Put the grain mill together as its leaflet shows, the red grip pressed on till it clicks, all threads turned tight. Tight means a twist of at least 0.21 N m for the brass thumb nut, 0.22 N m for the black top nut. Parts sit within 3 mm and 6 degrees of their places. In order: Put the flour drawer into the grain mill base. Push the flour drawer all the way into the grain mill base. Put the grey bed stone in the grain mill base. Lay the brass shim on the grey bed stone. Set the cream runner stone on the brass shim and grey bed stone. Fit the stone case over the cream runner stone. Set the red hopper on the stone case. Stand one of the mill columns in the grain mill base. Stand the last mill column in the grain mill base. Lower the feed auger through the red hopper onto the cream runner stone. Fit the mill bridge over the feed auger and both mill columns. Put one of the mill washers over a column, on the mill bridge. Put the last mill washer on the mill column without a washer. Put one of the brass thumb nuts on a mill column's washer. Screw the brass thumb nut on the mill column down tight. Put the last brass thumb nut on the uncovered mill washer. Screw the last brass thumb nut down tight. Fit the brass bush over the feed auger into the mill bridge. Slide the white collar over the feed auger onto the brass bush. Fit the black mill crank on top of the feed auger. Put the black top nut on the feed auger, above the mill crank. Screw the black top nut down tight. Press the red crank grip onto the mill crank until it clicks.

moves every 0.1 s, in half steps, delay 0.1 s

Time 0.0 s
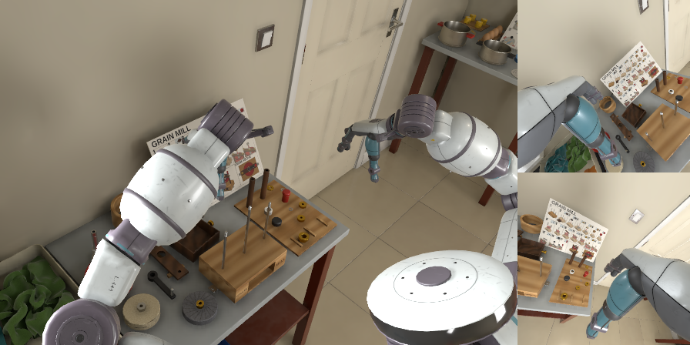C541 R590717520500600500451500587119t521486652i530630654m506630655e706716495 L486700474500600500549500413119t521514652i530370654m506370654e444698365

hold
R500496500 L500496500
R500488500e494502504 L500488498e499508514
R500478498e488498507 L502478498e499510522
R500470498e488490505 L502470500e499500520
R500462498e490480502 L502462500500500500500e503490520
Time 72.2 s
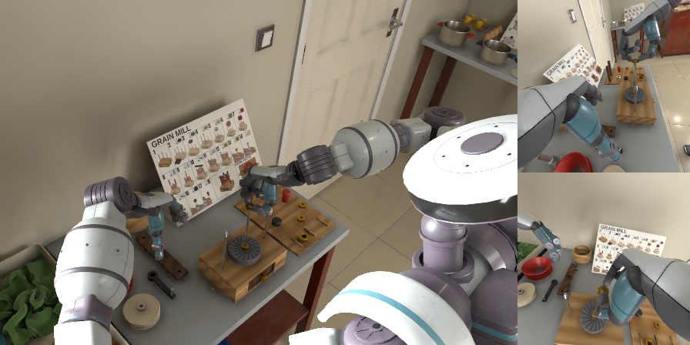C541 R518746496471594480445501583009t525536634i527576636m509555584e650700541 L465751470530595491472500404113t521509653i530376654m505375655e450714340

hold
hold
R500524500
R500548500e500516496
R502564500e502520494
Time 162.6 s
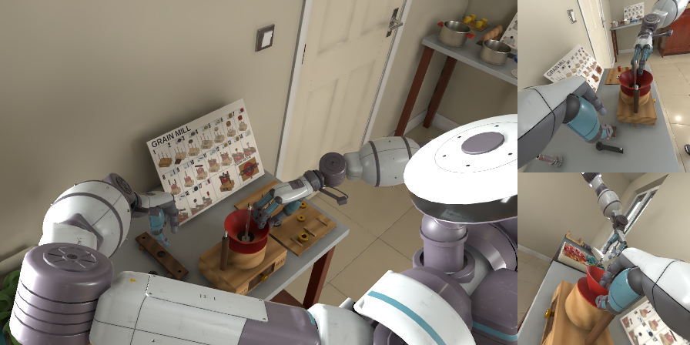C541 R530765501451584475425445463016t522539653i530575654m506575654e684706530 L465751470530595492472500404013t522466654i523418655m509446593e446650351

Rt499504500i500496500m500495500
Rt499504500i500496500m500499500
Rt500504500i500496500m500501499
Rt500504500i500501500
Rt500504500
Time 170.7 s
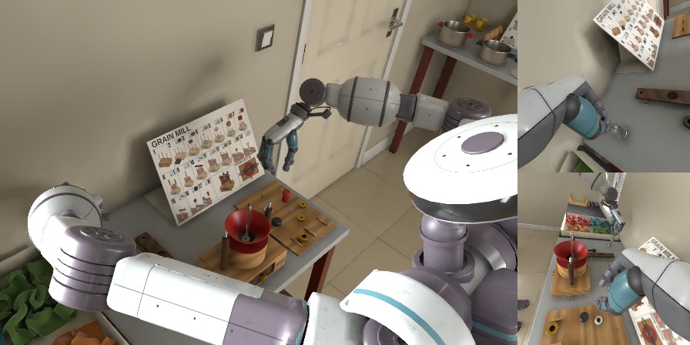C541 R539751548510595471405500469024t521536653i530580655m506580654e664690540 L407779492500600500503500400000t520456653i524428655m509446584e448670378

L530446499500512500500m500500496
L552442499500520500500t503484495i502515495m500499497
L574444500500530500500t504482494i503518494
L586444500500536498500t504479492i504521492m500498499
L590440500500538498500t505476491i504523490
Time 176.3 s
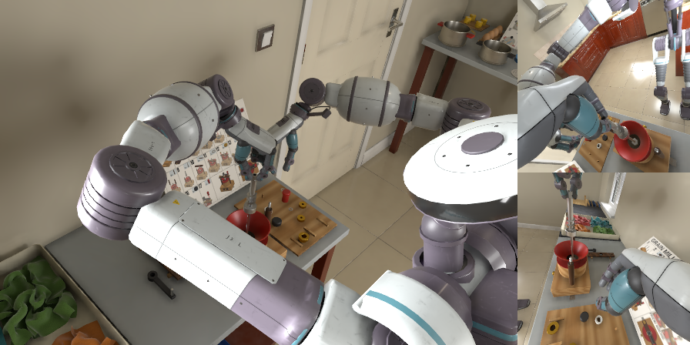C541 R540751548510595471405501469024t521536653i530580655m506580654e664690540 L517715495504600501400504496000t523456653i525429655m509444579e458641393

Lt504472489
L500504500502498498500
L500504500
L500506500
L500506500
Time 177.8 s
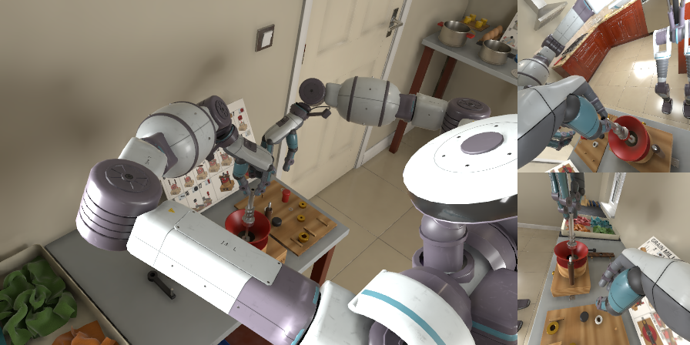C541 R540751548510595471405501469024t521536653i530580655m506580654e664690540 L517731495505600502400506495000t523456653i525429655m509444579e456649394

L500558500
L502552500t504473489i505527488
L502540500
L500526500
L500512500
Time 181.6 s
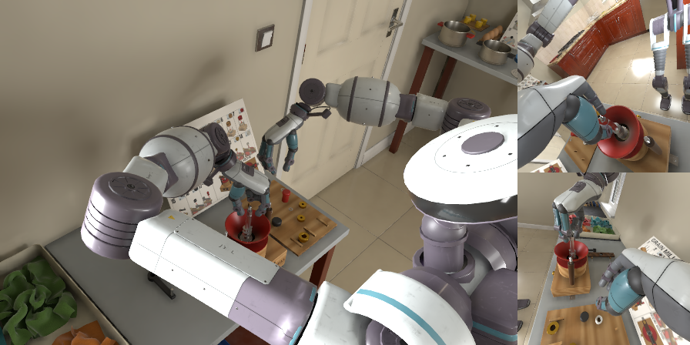C541 R540751548510595471405501469024t521536653i530580655m506580654e664690540 L517749495504600502400505496014t522467653i523418655m509447588e456659398

L500462500
L490438500500496500500
L466434502500488500500m500500501
L454450502500484500500
L468474502500488500500
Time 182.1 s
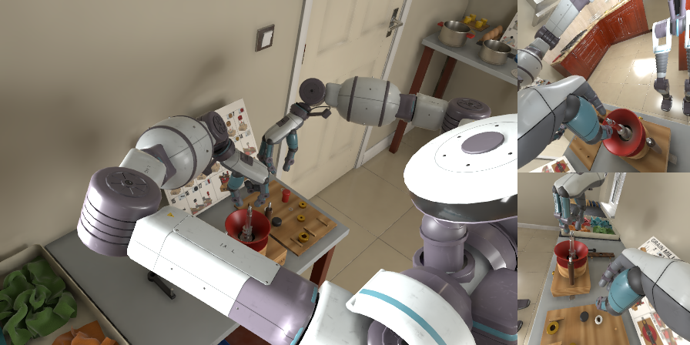C541 R540751548510595471405500469024t521536653i530580655m506580654e664690540 L514739495504600503400504492015t522467653i523417655m509446592e455654395

hold
hold
hold
hold
hold
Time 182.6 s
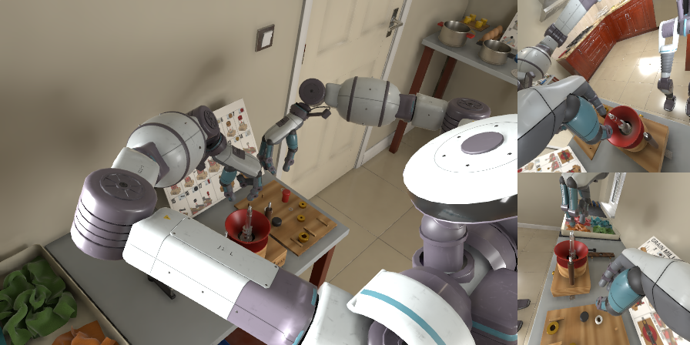C541 R540751548510595471405501469024t521536653i530580655m506580654e664690540 L510736495504600503401504487015t522467653i523417655m509446592e455652392

Lt500503501i500495501m499500504
Lt499515503i500481503m499497521
Lt499532502i501470502m497474548
L500500500t501536499i502464498m497447553
Lt501530495i507473495m499437536
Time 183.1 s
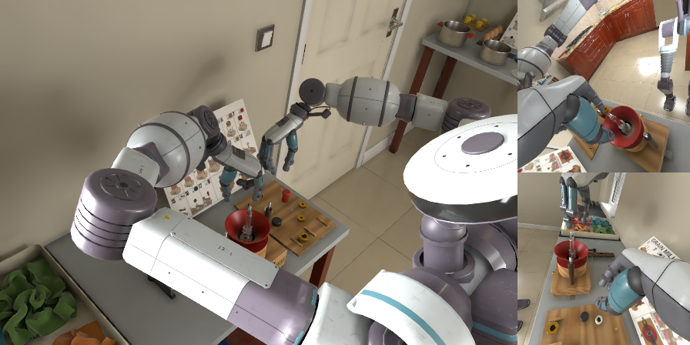C541 R540751548510595471405501469024t521536653i530580655m506580654e664690540 L510736495504600503401504487044t521483656i523397658m507441619e455652392

Lm500451512
Lt500508498i504494499m500474501
hold
hold
hold
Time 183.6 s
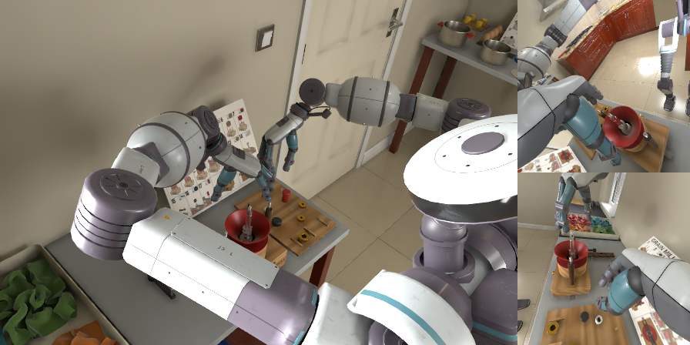C541 R540751548510595471405501469024t521536653i530580655m506580654e664690540 L510736495504600503401504487119t522514652i530370653m505371655e455652392

hold
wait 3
L472496501500490500500t500493501i500505501m500503500
L444496505498480502500t500490501i500508501m500506500
L422516504498474502500t500489501i500510501m500509500
L416544504498472502500t500490500i500510500m500510500
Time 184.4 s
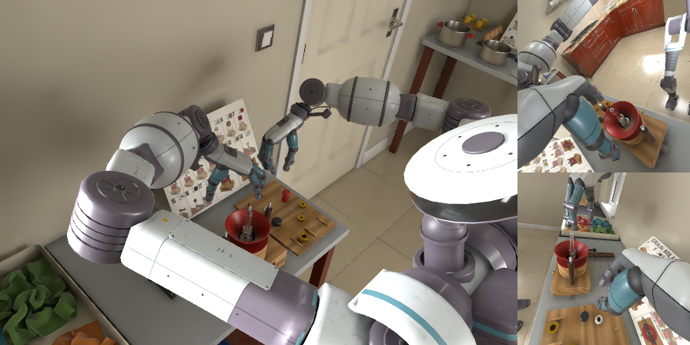C541 R540751548510595471405501469024t521536653i530580655m506580654e664690540 L502735496503600502403503478109t522505653i530378655m506375654e454651389

L420570504498474500500t500489500i500510500m500510500
L426578506500476502500t499489500i500510500m500510500
L434584505500476502500t500489500i500510500m500511500
L438586503500478502500t500495500i500510500m500511500e494536496
L440588503500478502500t500497500i500504500m500511500e494542496
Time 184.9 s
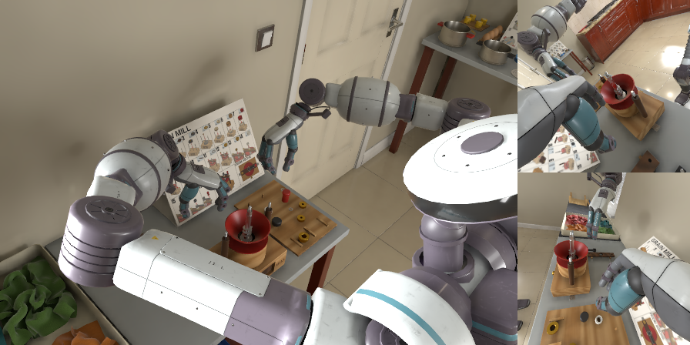C541 R540751548510595471405501469024t521536653i530580655m506580654e664690540 L482754496502600501410502456075t522489653i530394655m506392654e450660385

L440590503500480502500t500497500i500504500m500505500e496546498
L442592503500480502500t500497500i500503500m500504500
L442590505500480502500t500501500i500499500m501500500
L444594503498480502500t500491499i500505499m500504499
L444592503500480502500t500499500i500501500m500501500
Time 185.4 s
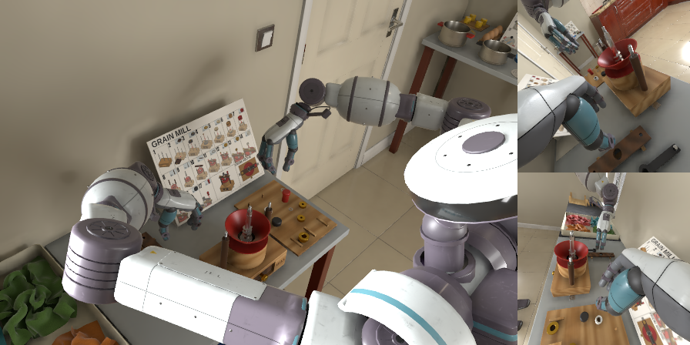C541 R540751548510595471405501469024t521536653i530580655m506580654e664690540 L467778497501600500420501440066t522486653i530399655m506400654e450673385

L446586505500480502500t500496500i500503500m500502500
L452580502500482502500t500502500i500499500m500499500
L466558502500488502500t500501500m500499500
L480534501500494502500
L492512502
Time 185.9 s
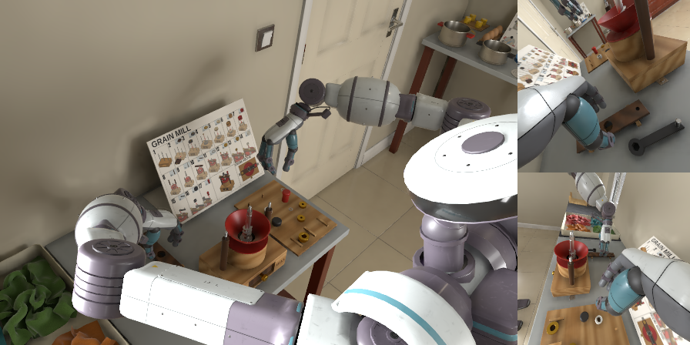C541 R539751548510595471405501469024t521536653i530580655m506580654e664690540 L455798497501600499430500429062t521483653i530401654m506401654e451687387

hold
hold
hold
L498518500500498500500
L498534502
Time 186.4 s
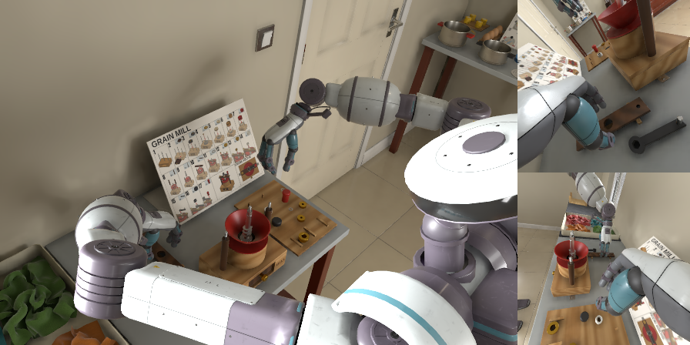C541 R540751548510595471405501469024t521536653i530580655m506580654e664690540 L454799497500600500430500428062t521483653i530401654m506401654e451688387

L500540500
L498528502
L500516500
hold
hold
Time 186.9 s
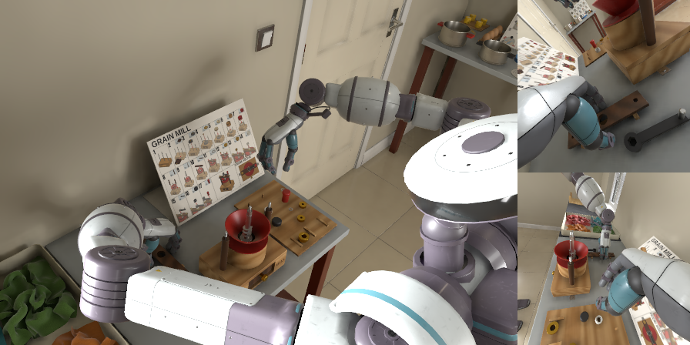C541 R540751548510595471405501469024t521536653i530580655m506580654e664690540 L454806497500600499431500428062t521483653i530401654m506401654e452694389

hold
Lt500498500i500502500m500501500
Lt500495500i500505500m500505500
Lt500491500i500508500m500508500
Lt500489500i500510500m500510500
Lt500490500i500511500m500510500
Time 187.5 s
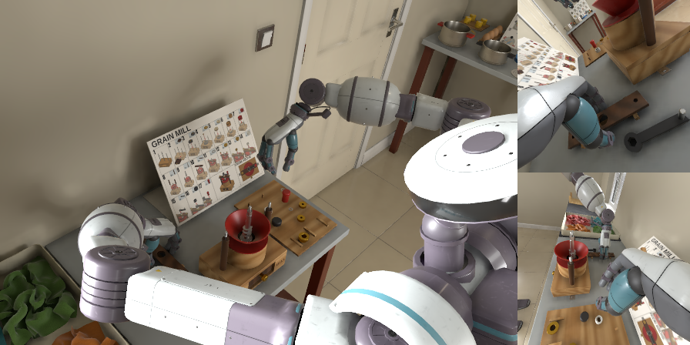C541 R540751548510595471405501469024t521536653i530580655m506580654e664690540 L454806497500600499431500428052t522478653i530406654m506406654e452693389

Lt500495500i500502500m500506500
Lt500492498i500505499m500502499
Lt502476494i500514496m500505498
Lt503463488i500524493m500511496
Lt504464488m500512496
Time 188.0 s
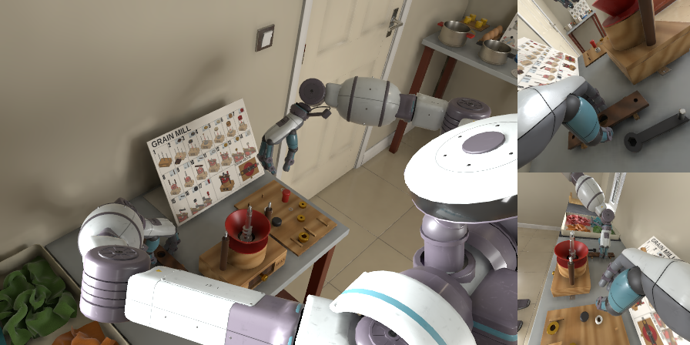C541 R540751548510595471405501469024t521536653i530580655m506580654e664690540 L454806497500600499431500428037t522470653i530413654m506412654e452693389

Lt504463487i499527492m501515496
Lt504463487
L500498500
L502488500m500514495
L502472500502502500500
L508454500502508500500
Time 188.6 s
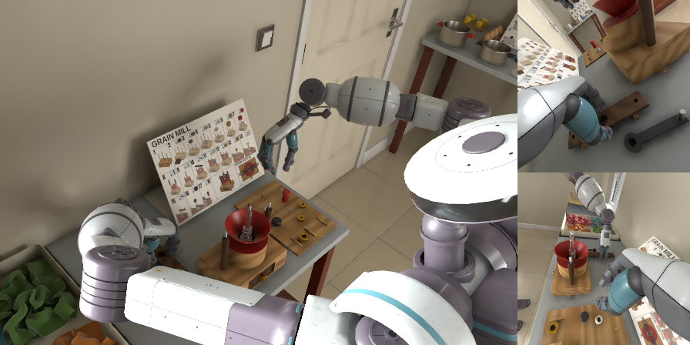C541 R540751548510595471405501469024t521536653i530580655m506580654e664690540 L454805497500600499431500428035t521470653i530414654m506413654e452693389

L520442497500514500500
L534436498498522500500
L544434498498530500500
L550434498500536500500
L552432498500538500500
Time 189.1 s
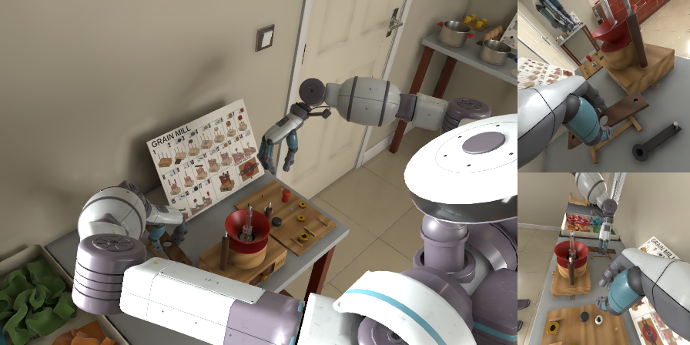C541 R540751548510595471405501469024t521536653i530580655m506580654e664690540 L460791497500600500420500440035t521470653i529414654m506414654e451684388

L554430497498540500500
L554430495498540498500
L554430497498538498500e509460526
L554432497498538498500
L554430497498540500500
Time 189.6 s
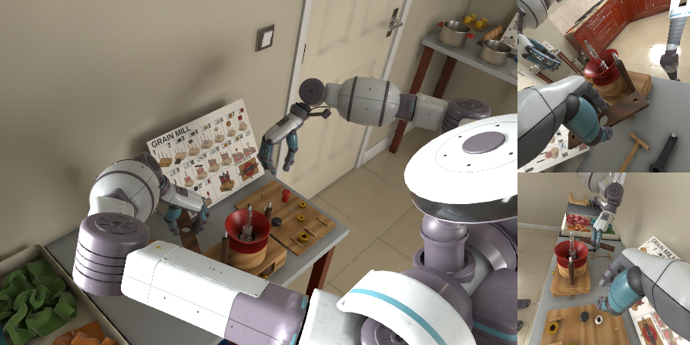C541 R540751548510595471405501469024t521536653i530580655m506580654e664690540 L474772496500600501404500470035t521470653i529414654m506414654e452674392

L554430497498540500500
L556430497498538500500
L554432495498538500500
L554430497498540498500
L554432497498540498500
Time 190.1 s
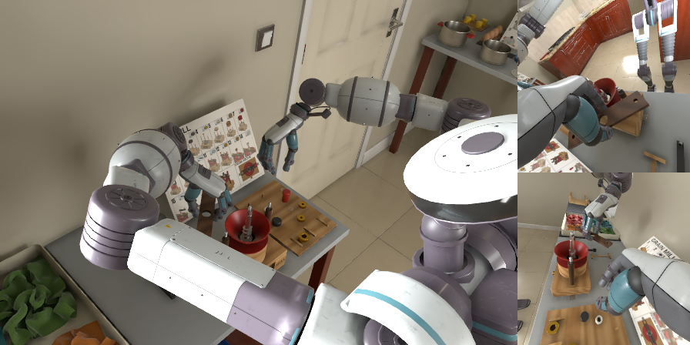C541 R540751548510595471405501469024t521536653i530580655m506580654e664690540 L488754496499600501400499505035t521470653i529414654m506414654e455664398

L554434497498538500500
L554436497498538500500e526460535
L554448495498538500500
L556464497498538500500
L554482497498538500500
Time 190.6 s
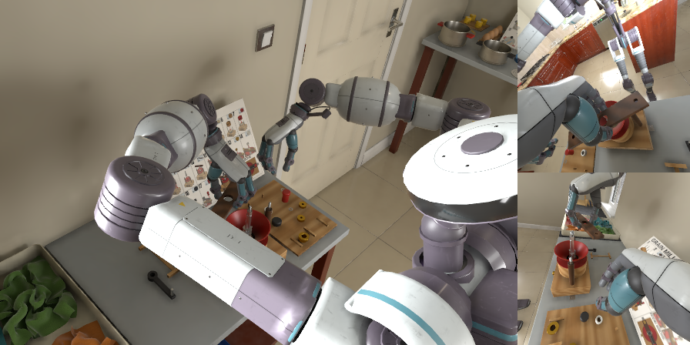C541 R540751548510595471405501469024t521536653i530580655m506580654e664690540 L502737495500600500408499540035t521470653i529414654m506414654e461655406

L552494498500538500500
L546512496500534500500
L540526496498528500500
L524540499498516500500
L510546502500506500500
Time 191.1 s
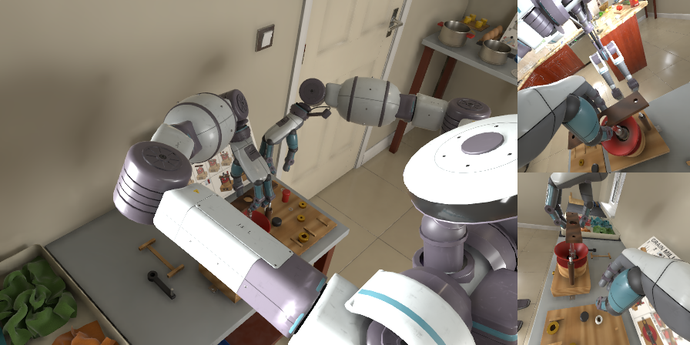C541 R540751548510595471405501469024t521536653i530580655m506580654e664690540 L515738494499600500425500567035t521470653i529414654m506414654e467655416

L500536500
L498520500
L498506500500500500500
hold
hold
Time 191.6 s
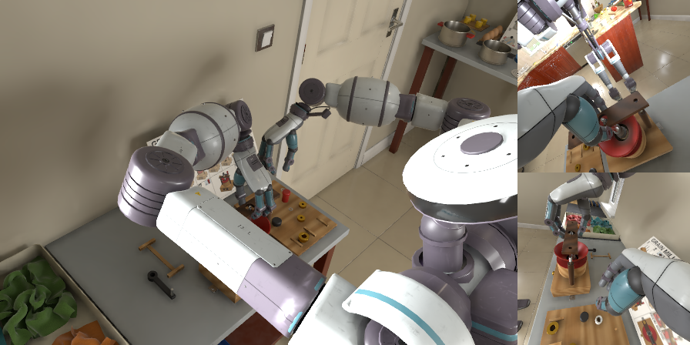C541 R539751548510595471405501469024t521536653i530580655m506580654e664690540 L516745495499600500427500569035t521470653i529414654m506414654e467659418

hold
L500500500
L500504500500500498500
L500508500
L500510500498500498500
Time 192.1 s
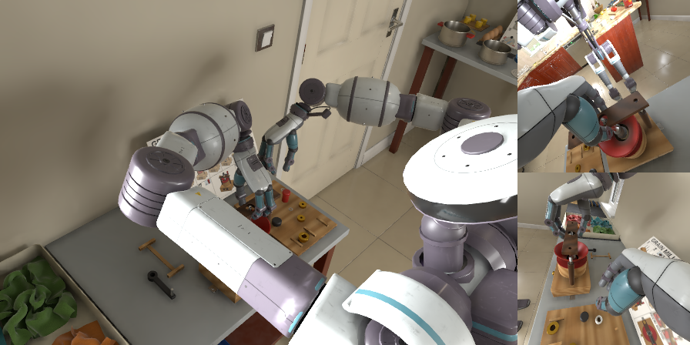C541 R540751548510595471405501469024t521536653i530580655m506580654e664690540 L516746495500600500428500569035t521470653i529414654m506414654e467660418

L500510500
L500510500
L500510500
L500510500
L500512500e502500502
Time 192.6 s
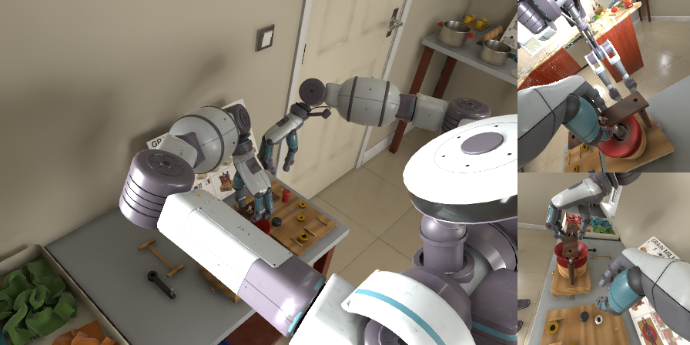C541 R540751548510595471405501469024t521536653i530580655m506580654e664690540 L516748495501600499428501569035t521470653i529414654m506414654e467662418

L500512500
L502510500
L502510500
L500508500
L498506500
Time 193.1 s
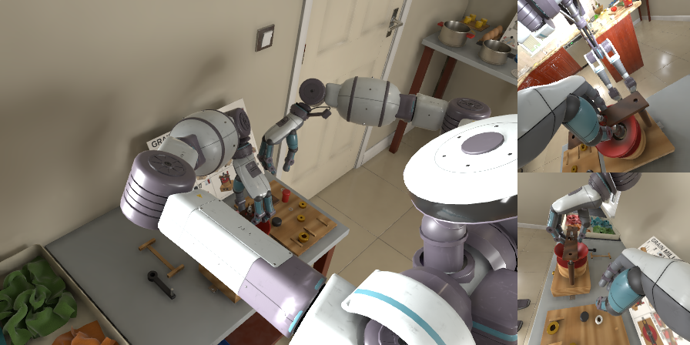C541 R540751548510595471405501469024t521536653i530580655m506580654e664690540 L516751495501600499427501569035t521470653i529414654m506414654e468663419

L500508500
L500508500
L500510500
L500510500
L500510500
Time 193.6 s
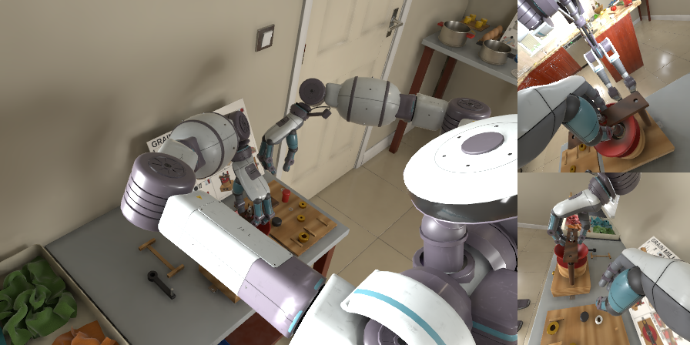C541 R540751548510595471405501469024t521536653i530580655m506580654e664690540 L516754495501600499428501569035t521470653i529414654m506414654e468664419

L500510500
L500510500
L500510500
L500510500
L500510500
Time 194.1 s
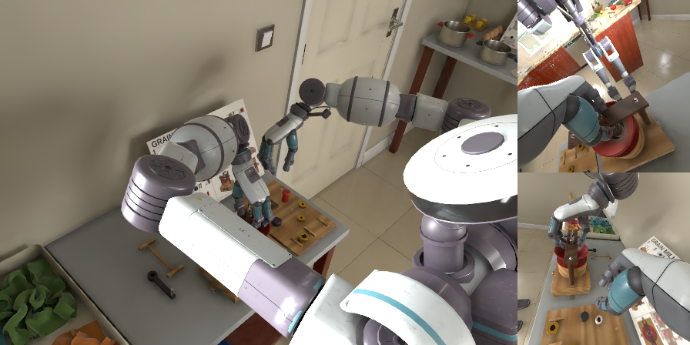C541 R540751548510595471405501469024t521536653i530580655m506580654e664690540 L516756495501600499428501569035t521470653i529414654m506414654e468665420

L500510500
L500510500
L500510500
L500506500
hold
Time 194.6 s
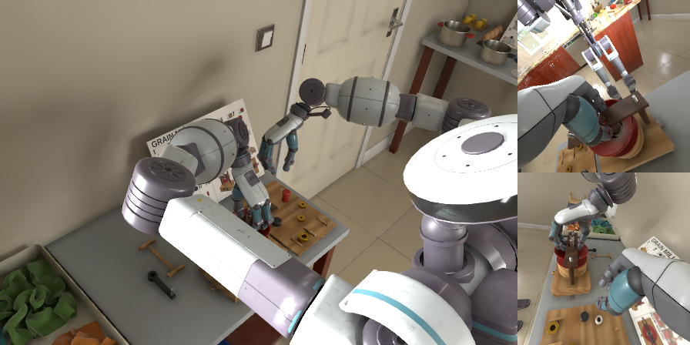C541 R540751548510595471405501469024t521536653i530580655m506580654e664690540 L516759495501600499428501569035t521470653i529414654m506414654e468667420

L500500500
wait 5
Rt500499501i500503501
Rt499488502i498515503m500490493
Rt500471502i496531502m501477472
Rt500460499i493540498m502476453
Rt501464496i494532495m502488452
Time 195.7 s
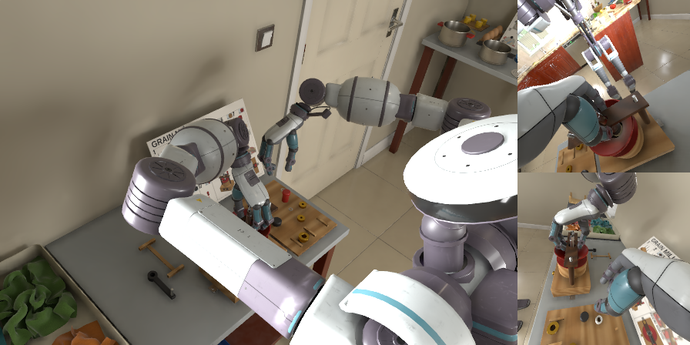C541 R540751548510595471405501469039t521522656i528597658m507567643e664690540 L516759495501600499428501569035t521470653i529414654m506414654e468667420

Rm501497473
Rm501499490
Rm500500495
hold
Rm500501498
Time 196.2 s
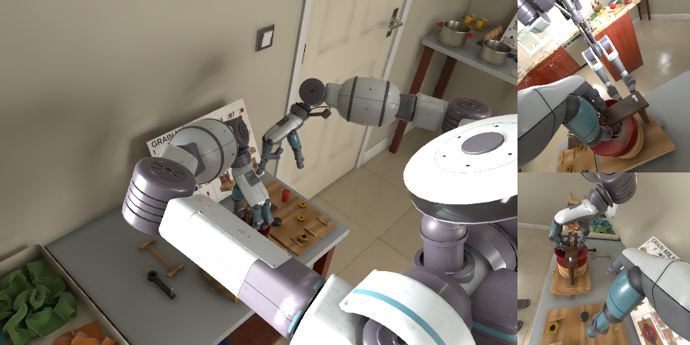C541 R540751548510595471405501469082t522487652i522625654m509553595e664690540 L516759495501600499428501569035t521470653i529414654m506414654e468667420

hold
R500502502t500508502i499498501 Lt503472492i500519495m500510497
R502508506500504500500t500512502i499494501 Lt501492498i500505499m500503499
R505516512502506502500t500514501i500491500 Lt500501500i500499500m500499500
R509524518504510502500t500512500i500490500
R509530522504512502500t500510500i500491500 Li500499500m500499500
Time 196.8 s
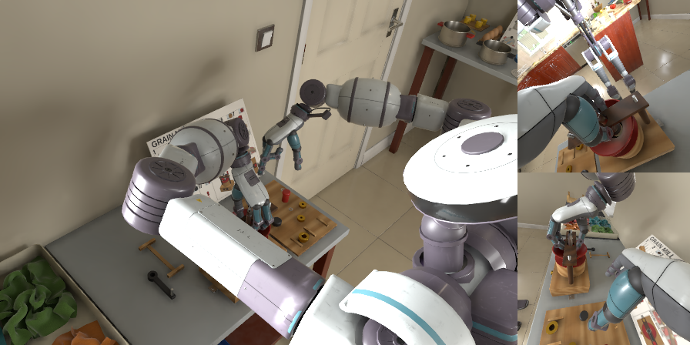C541 R540753549509595471404500471068t522498654i522618655m509554593e665691540 L516759495501600499428501569038t521471653i530413655m506413654e468667420

R511536525504514502500t500510500i500491500 Lt500500499m500499500
R511538529504514502500t500509496i500490496 L500494500t500502500i500497500m500497500
R512538531506516502500t501510489i500490491 L500466498t500508500i500493500m500493500
R511540529506516502500t502510484i502491487 L496436496500496500500t500510500i500491500m500492500
R513538527506516504500i503492485 L484420491498482502500t500506500i500495500m500495500
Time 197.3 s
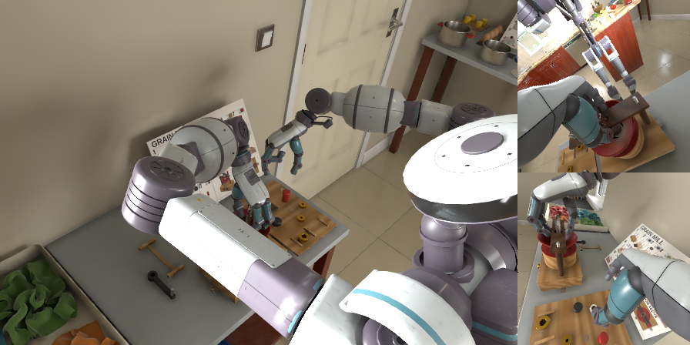C541 R542762556504596474401500483042t522516649i522601650m509554593e669693538 L516756495501600499428501569046t521475653i530408655m505408655e468666419

R511540527506516504500t501506491i502491490e514502495 L471420485496470502500m500499500
R511540529506514502500t500507495i501491495 L463436482496462502500
R509538530506514502500t500510497i501490499 L459458482496460502500t500499500
R511542529506516500500t500509499i501490500 L461482482494462502500
R511540529506516502500i501495500 L463492484494462502500
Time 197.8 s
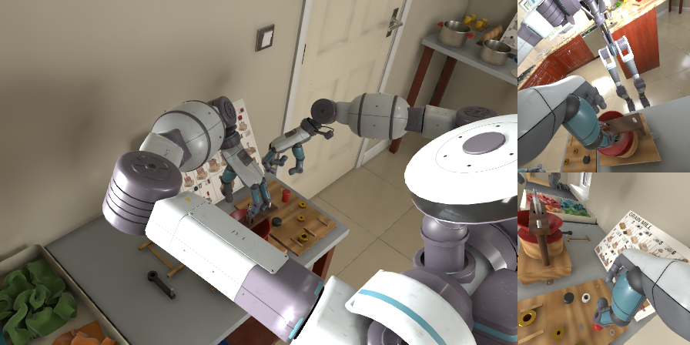C541 R545773564499598478400498497021t524528634i525586635m509554593e672695537 L509739491499600496412501548057t521481653i530403655m505404655e462655408

R511540529506516502500t500504500i500496500 L463502482494462502500
R511540529506516502500t500501500i500499500 L461506482494460500500e478492455
R509538528506516500500t500501498i501492497m500500498 L461510482494460500500
R511540527506516500500t500498500i500499500m499500500 L461512482494462500500
R511540529508516500500t500502500m500500501 L461512482496462500500
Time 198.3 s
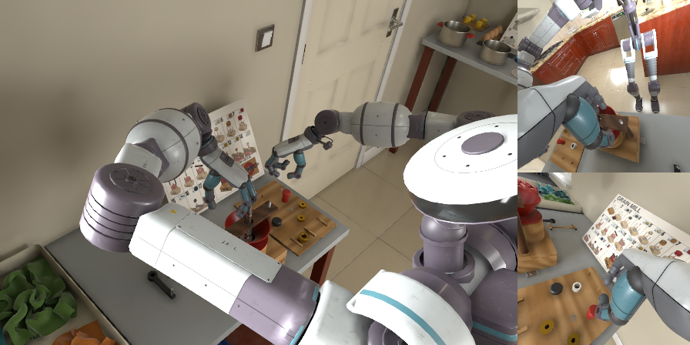C541 R547783572496598483401498511010t524535633i526578635m509554593e674697536 L499739486499600490401501514056t521480653i530403655m505404655e456653396

R511540529508516500500t500503500i500499500m500500501e500502500 L461512482496462500500
R509538530506514502500t501511496i502490495m500500497e498502500 L461512480494460500500
R509538530506514502500t500502500i500501500m500500499 L461512480494460498500
R511540529506516500500m500500501 L459510482496462498500
R511540527506516500500 L459512482496462498500
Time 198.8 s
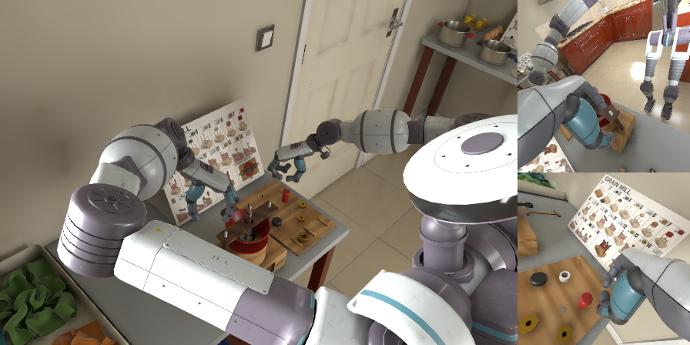C541 R550793580493599489403496525001t524542631i527572633m508554591e674699536 L489742480504599485403501478056t521480653i530403655m505404655e451653383

R509538526506516500500 L461512482496462498500
R509534526506514500500 L461512482496460498500
R509528522506512500500 L461512480496460498500
R507524518504508498500 L461512480496462496500
R503516512504506498500 L461512480496462496500
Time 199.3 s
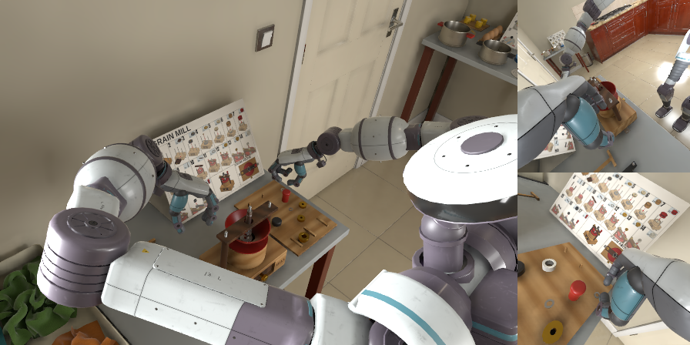C541 R552803587492600494407495537007t524538633i526578635m508554593e672701536 L479745475511598484417500445056t521480653i530403655m505404655e448654369

R502510508502504500500 L459512480496462496500
L459510480496462496500
L461512480496462496500e498488454
L461512480498460496500e498490452
L461512480498460496500e495506446
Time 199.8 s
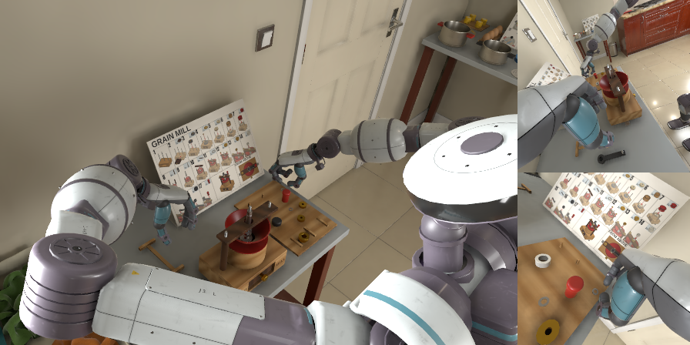C541 R553805589493600495409495540007t524538633i526578635m508554593e672702536 L469748470521597485441500419056t521480653i530403655m505404655e446653357

L461514478498462494500e493522442
L463508482498466494500e498512448
L473508485498474496500
L484504493500484500500
hold
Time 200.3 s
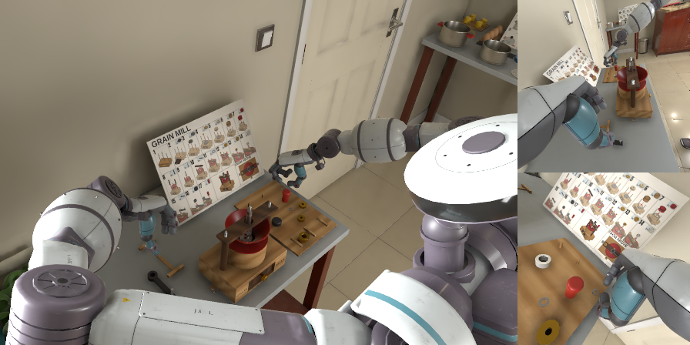C541 R552805589492600496409495540007t524538633i526578635m508554593e671701536 L460750465529595491469500405056t521480653i530403655m505404655e446655345

L498500500500498500500
hold
hold
hold
R498502496
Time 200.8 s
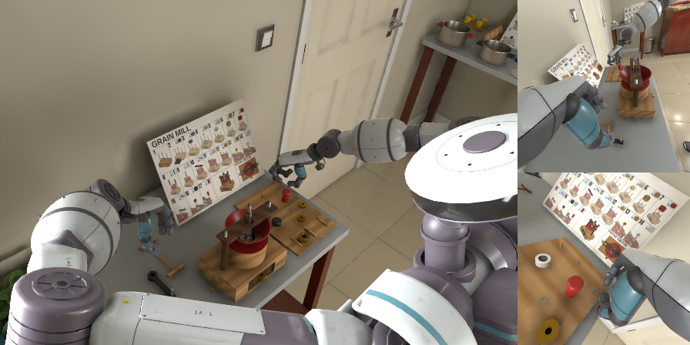C541 R553805589493600495409495540007t524538633i526578635m508554593e671702536 L460751464530595492473500404056t521480653i530403655m505404655e446655344

R496506492
R496506490
R496506490
R496506492
R496508492
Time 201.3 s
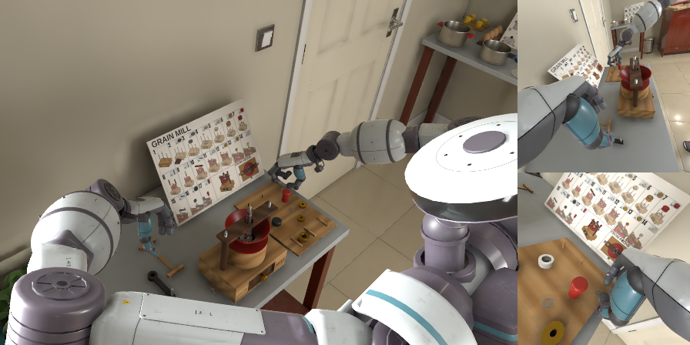C541 R552806587493600495409495540007t524538633i526578635m508554593e671702536 L460751464530595492473500404056t521480653i530403655m505404655e446655344

R498508494
R498508496
R500508498
R500508500
R500506502
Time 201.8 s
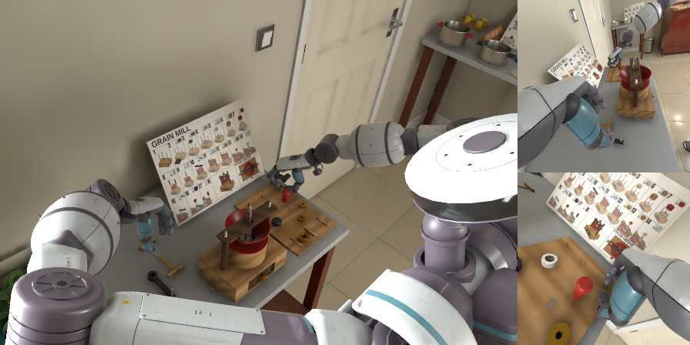C541 R551809586493600495409495540007t524538633i526578635m508554593e670703536 L460751464530595492473500404056t521480653i530403655m505404655e446655344

R500504502
R500504500
R500506500
R500506500
R500500500
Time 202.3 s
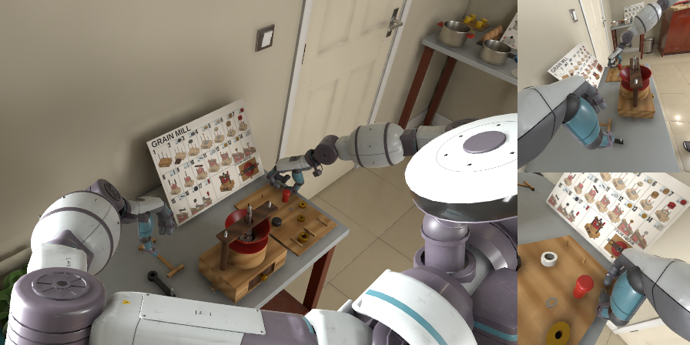C541 R551810586493600495409495540007t524538633i526578635m508554593e670704536 L460751464530595492473500404056t521480653i530403655m505404655e446654344

hold
hold
hold
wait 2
R500502500t500502500i500499500
Rt500506500i500496500
